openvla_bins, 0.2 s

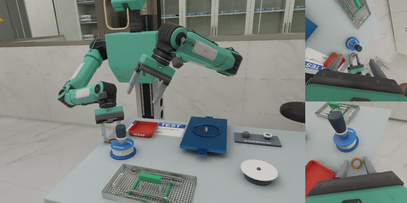R -152 140 843, 22 89 -40, -96 13 -23, 48. L -32 -21 719, -45 87 20, -85 -35 -40, 86. Base. Camera 419, -5 -94 -33

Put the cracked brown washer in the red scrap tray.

128 128 128 128 128 128 64 128 128 128 128 128 128 200 128 128 128
